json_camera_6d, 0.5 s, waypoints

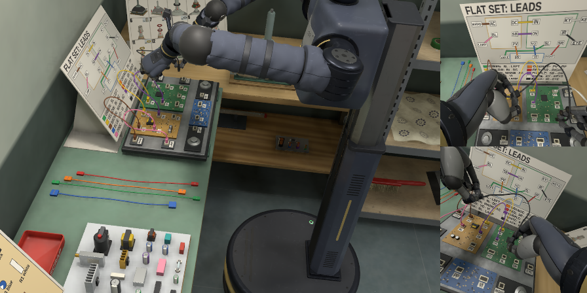R -142 -286 1781, -12 92 37, -99 -14 3, 0, tips 15 38 124, 16 56 125, 7 45 63, -10 43 56, -22 42 51. L -203 -241 1664, 6 33 94, 94 -32 6, 5, tips 18 -32 106, 18 -59 108, 7 -45 63, -10 -43 56, -22 -42 51. Base. Camera 1899, 7 -75 -65
{"right": {"position": [-0.142, -0.286, 1.781], "rotation": [-0.082, 0.367, -0.927, -0.989, -0.143, 0.031], "gripper": 0.000, "thumb": [0.015, 0.038, 0.124], "index": [0.016, 0.056, 0.125], "middle": [0.007, 0.045, 0.063], "ring": [-0.010, 0.043, 0.056], "little": [-0.022, 0.042, 0.051]}, "left": {"position": [-0.203, -0.241, 1.664], "rotation": [-0.324, -0.886, 0.332, 0.944, -0.324, 0.056], "gripper": 0.005, "thumb": [0.018, -0.032, 0.106], "index": [0.018, -0.059, 0.108], "middle": [0.007, -0.045, 0.063], "ring": [-0.010, -0.043, 0.056], "little": [-0.022, -0.042, 0.051]}, "base": [0.000, 0.000, 0.000]}

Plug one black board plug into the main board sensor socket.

{"right": {"position": [-0.191, -0.267, 1.881], "rotation": [-0.088, 0.366, -0.927, -0.988, -0.147, 0.036], "gripper": 0.000, "thumb": [0.016, 0.048, 0.120], "index": [0.018, 0.045, 0.121], "middle": [0.007, 0.045, 0.063], "ring": [-0.010, 0.043, 0.056], "little": [-0.021, 0.041, 0.052]}, "left": {"position": [-0.213, -0.243, 1.705], "rotation": [-0.229, -0.914, 0.335, 0.966, -0.257, -0.042], "gripper": 0.000, "thumb": [0.018, -0.036, 0.105], "index": [0.019, -0.053, 0.105], "middle": [0.007, -0.044, 0.063], "ring": [-0.011, -0.042, 0.056], "little": [-0.021, -0.041, 0.052]}, "base": [0.000, 0.000, 0.000]}
